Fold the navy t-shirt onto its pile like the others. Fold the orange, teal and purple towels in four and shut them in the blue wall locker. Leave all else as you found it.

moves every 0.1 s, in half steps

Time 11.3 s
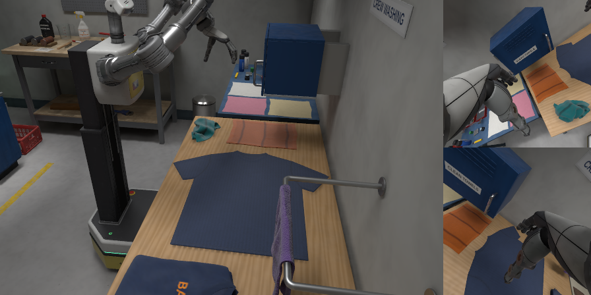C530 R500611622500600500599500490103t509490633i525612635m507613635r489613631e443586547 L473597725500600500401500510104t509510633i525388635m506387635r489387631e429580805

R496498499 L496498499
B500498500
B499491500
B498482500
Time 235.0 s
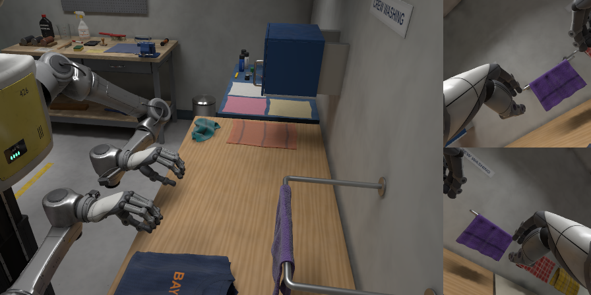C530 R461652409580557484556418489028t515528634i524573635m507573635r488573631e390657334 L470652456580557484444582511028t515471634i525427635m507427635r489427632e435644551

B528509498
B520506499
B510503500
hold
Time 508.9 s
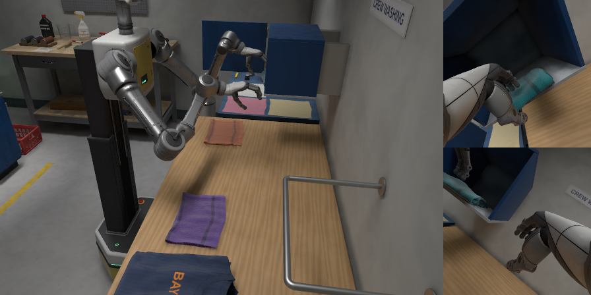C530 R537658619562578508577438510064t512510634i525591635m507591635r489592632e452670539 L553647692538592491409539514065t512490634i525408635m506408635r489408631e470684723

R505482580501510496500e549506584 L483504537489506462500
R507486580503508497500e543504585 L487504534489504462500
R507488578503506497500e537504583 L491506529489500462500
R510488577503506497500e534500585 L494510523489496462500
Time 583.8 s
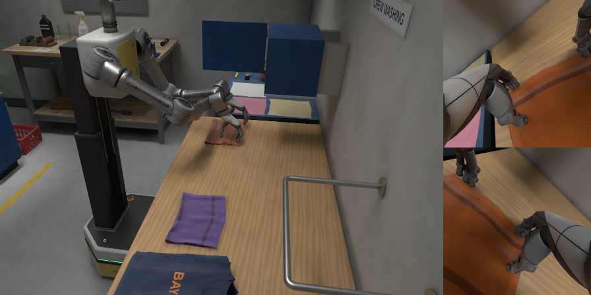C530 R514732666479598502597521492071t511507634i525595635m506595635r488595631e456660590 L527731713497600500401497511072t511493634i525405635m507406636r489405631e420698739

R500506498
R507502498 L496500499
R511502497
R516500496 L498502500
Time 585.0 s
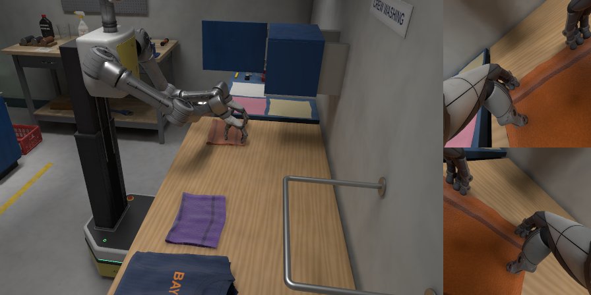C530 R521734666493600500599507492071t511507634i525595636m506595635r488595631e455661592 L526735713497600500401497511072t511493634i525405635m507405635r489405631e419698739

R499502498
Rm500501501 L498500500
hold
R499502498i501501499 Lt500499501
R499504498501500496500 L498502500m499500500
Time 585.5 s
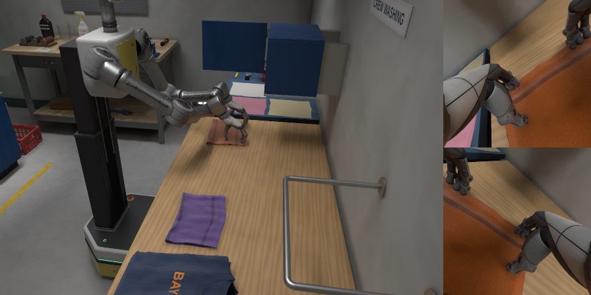C530 R521735666495600500600505492071t511507634i525595635m506595635r488595631e455662592 L526735713498600500401498511071t511493634i525405635m507405635r489405631e419698739

R498506500500500494500 L498504500
hold
Lt500498500i500502500m500501500r500503500
Lt500494500i500504500m500502500r500506500
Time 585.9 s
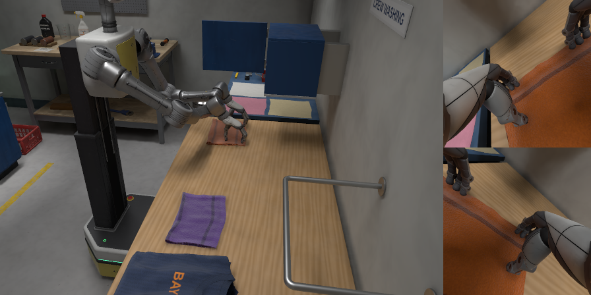C530 R521735666498600500600502492072t511507634i525595635m506595635r488595631e454663592 L526735713498600500401498511071t511492634i525406635m506406635r489406631e419698739

Ri500500501 Lt500491500i500506500m500503500
Lt500491500m500504500r500504500
Lt500494499i500504500m500504500r500503500
Ri500499500m501500500r500499500 Lt500495499i500504500m500504500r500504500
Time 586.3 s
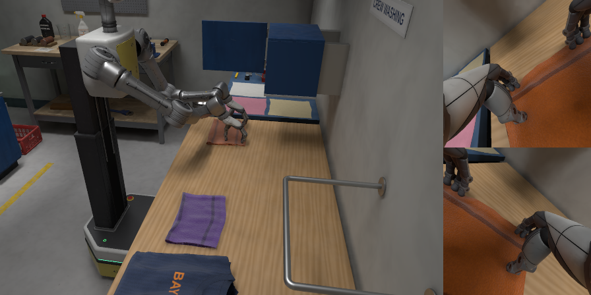C530 R521735666498600500600502492071t511507634i525595636m506595635r488595631e454663592 L526735713498600500401498511060t513486634i525411635m506409635r489412631e419698739

R496504499t501504500i500496500m500496500r500496500 Lt501485498i499510499m500507499r500505500
R494504499m500495500r500495500 L494502499t502473495i499517498m500511499r500505500
R492504498i500495500r500495500 L492502500t503467492i499520497m500513498r500505500
R490504498t501505500i500495500m500495500r500495500 L490502500t502473492i499518496m500513498r500507500
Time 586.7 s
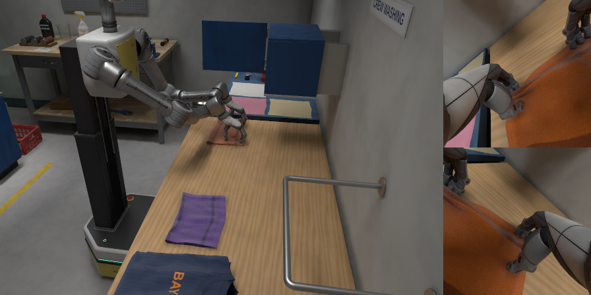C530 R521735666498600500600502492065t512509634i525591635m506591635r489590631e454663592 L525735713497600500401497511017t518458629i524429633m506422633r489418631e418699739

R488504499i500495500m500495500r500495500 L492500500t500482494i499514496m500512498r500509500
R488504499t501505500i500495500m500495500r500495500 L492498498t499490497i499512497m500510499r500510500
R490504498t501505500i499495500m500495500r500495500 L492498500t499490497i499512497m500508499r500509500
R490504498t501504500i499495500m500495500r500495500 L492500500t499489496i499513497m500507499r500507500
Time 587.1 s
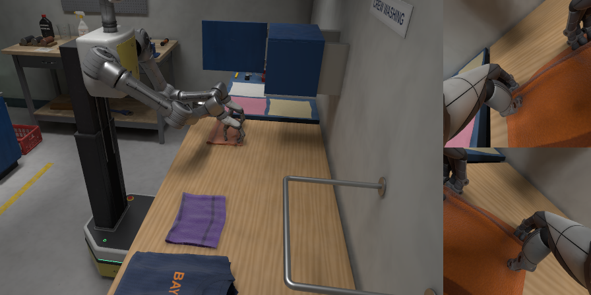C530 R519735666498600500600502492055t513514634i525586635m506585635r489583631e454663591 L524735713497600500401498511004t519453628i524433633m506432633r489430631e417699739

R490504500t501504500i500495500m500495500r500495500 L492500500t500487495i499514496m500508499r500506500
R490504500t501504500i500495500m500495500r500495500 L492500500t500486495i499515496
R490504500t501504500i500495500m500495500r500495500 L492500500t500485494i499516495m500508498r500504500
R490504500t501504500i500495500m500496500r500495500 L492500500t501484493i499517494m500509497r500504500
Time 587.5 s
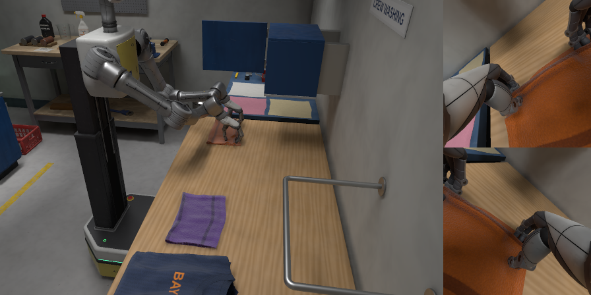C530 R518735666498600500600502492045t513519634i525581636m506580635r489577631e453664590 L523735713498600500401498511003t518453629i524434634m507434634r489435631e416699740

R490504500t501504501i500495500m500496501r500495500 L492500500t501483493i499518494m499510497r500504500
R490504500t501504501i500494500m500496501r500495500 L492500500t501483492
R490504500t501504500i500494500m500495500r500495500 L490500500t501482492i498518494r500502500
R490504500t501505500i500494500m500494500r500495500e502500500 L490502500t501481491i497518493m500510496r500502500
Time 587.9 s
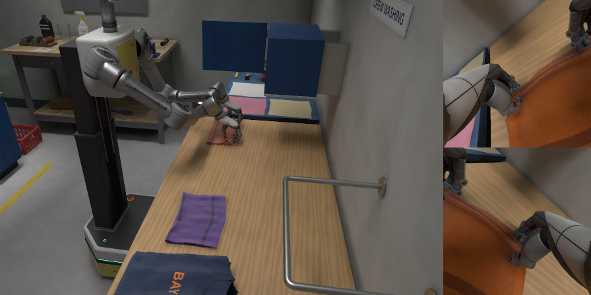C530 R516735666497600500600503492034t514524634i525575636m506575635r489571631e453664590 L521735714498600500401498511002t518453630i525435635m506435635r489439631e415700740

R490504500t501505500i500494500m500494500r500495500e502498500 L492502500t501481491i497518493r500502500
R490504500i500494500m500495500r500495500 L492502500t501480491i497519493m500510496r500502500
R490506500t501504500i500494500m500495500r500494500 L492502500t501480491
R490506500t501504500i500493500m500495500r500494500 L490502500t501480491m500511496
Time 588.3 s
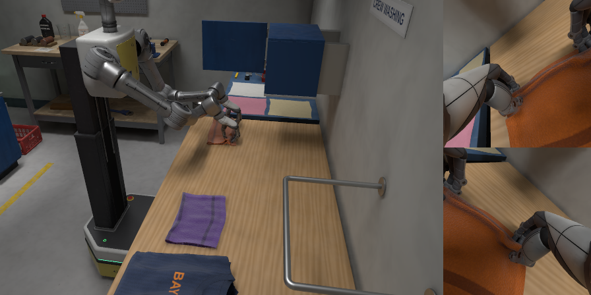C530 R515735666497600500600503492022t515530634i525569636m506568635r489564632e453664589 L520735714498600500401498511002t518453630i524435635m506436635r489440632e413700740

R490504500t501504500i499493499m500495500r500494500 L490502500t502479490i498520492r500501500
R490504500i499493500m500495500r500494500 L492502500t502479490r500502500
R492506500t501503501i500493500m500495500r500494500 L492502500t502479490
R492504500t500503501i500494500m500494500r500494499 L492502500t502479490
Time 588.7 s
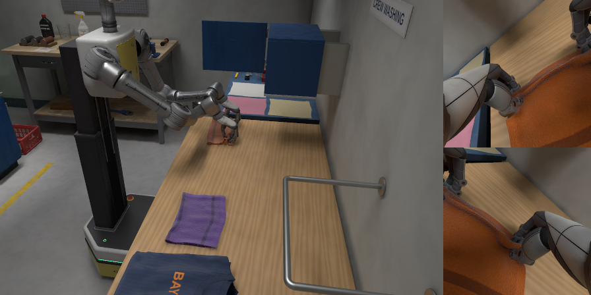C530 R514735667498600500600502492013t516533634i525562637m506563636r489557632e453664589 L519735714498600500401498511001t518453630i525436635m507436635r489442632e412700740

R490506500t501504500i500492499m500494499r500493499 Lt502479490m499511495
R492506498t501506500i500491499m500493499 Lt502479490
Rt501505500i499491498m500493499 L496502499t502479490
Rt500502500i499497499m500493499 Lt502478490
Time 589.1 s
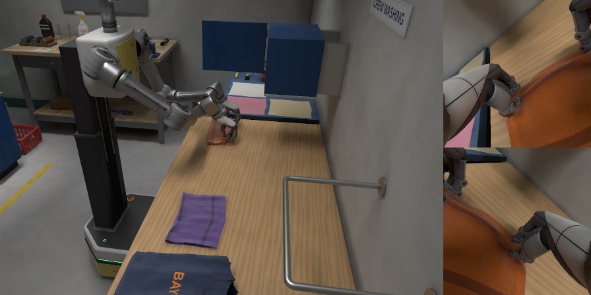C530 R513735667497600500600503492008t516534636i526557637m507560637r489553632e453664589 L518735714498600500401498511001t518453630i525436635m506436635r489442632e412700741

Rt502514496i497491497m500494497 Lt502478490
Rt503527491i496483494m499491495 Lt502478490
Rt505538484i494477490m499488493 Lt502478490i497520492
Rt505538483i494478490m499487493 Lt502478490
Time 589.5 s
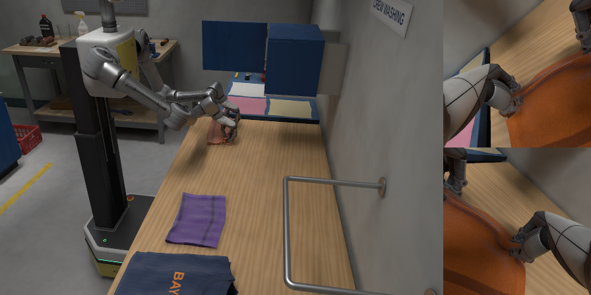C530 R513735667497600500600503492004t516536635i527555636m507559637r489553632e453664589 L518735714498600500401498511001t518453631i526436636m506436635r489442632e412700741

Rt505538483i493479490 Lt502478489m500512495r500501500
Rt505538483 Lt502478489i496521492
Rt505538483m498486493 Lt502478489
R497502497t505538483i493478490 L496500499t502478489m499513495r500502499
R496498499500500498500t505538483 L496496499500500498500t502477489
R494488499500500494500t505537483 L494486499500500494500t502477489
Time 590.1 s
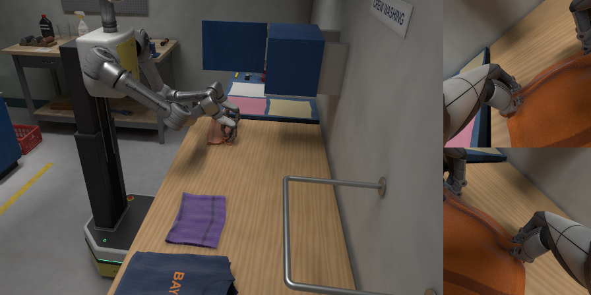C530 R513734667497600500600503492004t516536635i526555636m506559637r489553632e453664589 L518735714498600500401498511001t518453631i527437636m506436636r489443631e411700741

R492476498499498489500t505538483 L492474498500500492500t502476488
R488466499499498487500t505538483 L490464500499500487500t502476488i495521491r500501500
R486460499500498485500t505538483 L487458501500500485500t502476488m500513494
R484460500500498484500t505538483e505492487 L484458500498500485500t502476488
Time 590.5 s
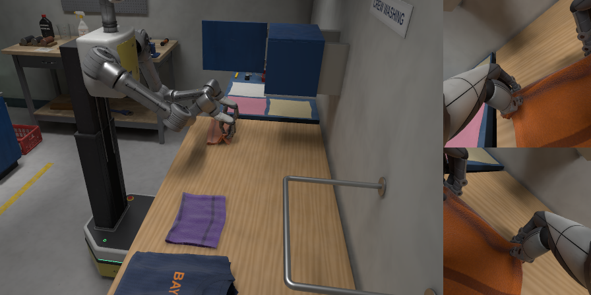C530 R512728667506600500600494493004t516537635i526555636m506559637r489553632e453664586 L517728714507600499401507511001t518453631i525436636m505437636r489444631e407701741

R482462499498500483500t505538483 L482460499498500483500t502476488
R479462501498500483500t505538483 L479464501498500483500t502476488
R477464502498500483500t505538483 L477464500498500483500t502476488
R473466501499500481500t505537483 L473466501499500481500t502476488
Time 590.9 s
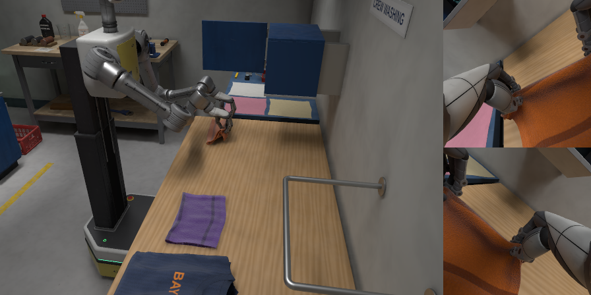C530 R508720667519598499598481493004t516537635i526555636m506559637r489553632e453664584 L513720714519598498402519510000t518454631i525437636m505437636r489444631e399702742

R471468501499500481500t505537483 L471468501499500481500t502476488
R469472500500500484500t505537483 L468472502498500483500t502476488
R471478501500500485500t505537483e500500500 L471476501498500485500t502476488
R479484501499500489500t505537483 L479484501499500489500t502476488
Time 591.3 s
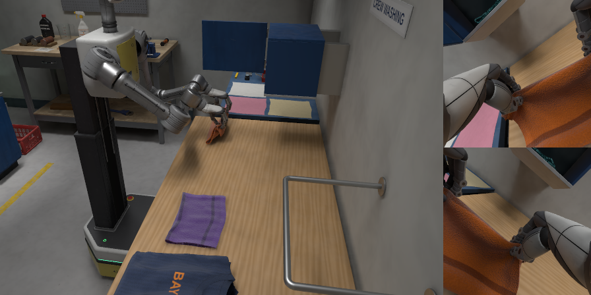C530 R503714668531595498595469493004t516537635i526555636m506560637r489553632e452665583 L508714715531595496406531510000t518454631i525437636m505438636r489444631e389703742

R487490501500500494500t505537483 L487490501500500494500t502476488
R492496498t505537483 L492496500t502476488
Rt505537483 Lt502476488
Rt505537483 Lt502476488
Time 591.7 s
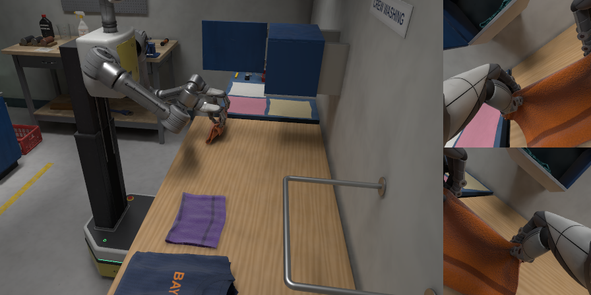C530 R501713668534594498594466493004t516538635i526556636m506560637r489553632e452665583 L506713715534594496406534510000t518454631i525437636m505438636r489444631e386703742

Rt505537483 Lt502476488
R498498500499500498500t505537483 Lt502476488
Rt505537483 Lt502476488
R502502499500500502500t505537483 L502500499t502476488
R509506496501500504500t505537483 L511506497501500504500t502476488
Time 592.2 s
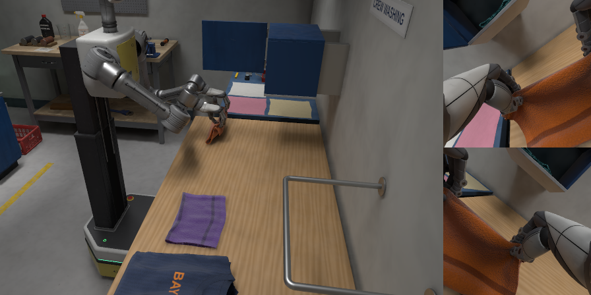C530 R501713668533594497594466493004t516538635i526556636m506560637r489553632e452665583 L507713715534594496406534510000t518454631i525437636m505438636r489444631e387703742

R520514495502500509500t505537483 L522516495501500511500t502476488
R530524495502500515500t505537483 L530524495502500515500t502476488
R536532495501500519500t505537483 L534530496502500517500t502476488
R536534495501498519500t505537483e509488506 L536532495501498519500t502476488
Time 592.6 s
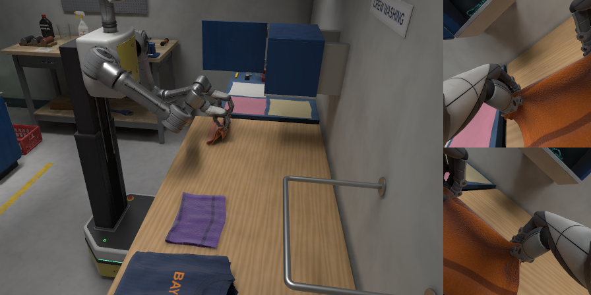C530 R507719667523597498597477493004t516537635i526555636m506559637r489552632e453664584 L512719715524597497403524511000t518454631i525437636m505438636r489444631e396702742

R532534496501498519500t505537483 L534534494503498519500t502476488
R532534496503500519500t505537483 L532536496503500519500t502475488
R530536495503500519500t505537483 L530536495503500521500t502475488
R526536494501500519500t505537483 L526534494501500519500t502475488
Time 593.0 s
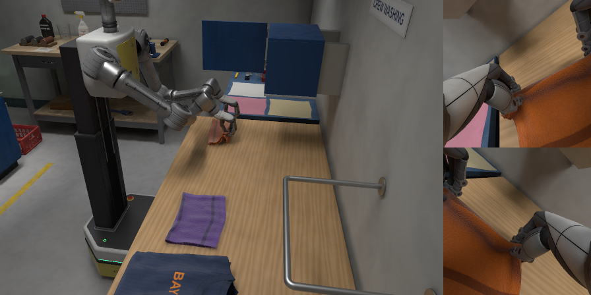C530 R514727667509600500599491493004t516537635i526555636m506559637r489552631e454663586 L519727714508600499401508510000t518454632i525437636m505438636r489444631e409701741

R520528495500500515500t505538483 L519528497500500515500t502475488r500501500
R511518497501500511500t505538483m500486493 L511518497502500509500t502475488
R502508499t505538483 L505506497501500504500t503475488i497521491
Rt505538483 Lt503475488
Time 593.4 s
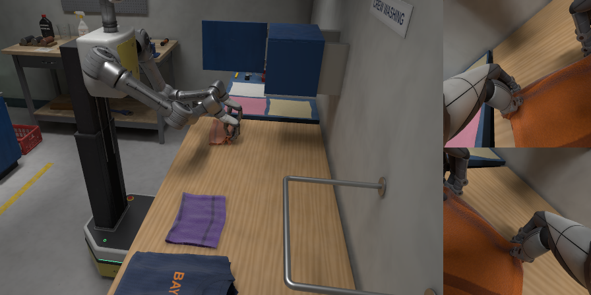C530 R517732666500600500600500493003t516537635i526555636m507558636r489552631e454663589 L523732713500600500401500510000t518454632i525437636m505438636r489445631e415700740

R499500498t505538483 Lt503475488
Rt505538483 Lt503475488
Rt505538483 L500500500t503475488
R502500499t503528489i496487494m499494496r500506501 L502500499t501484493i498513495m501505497r500494501
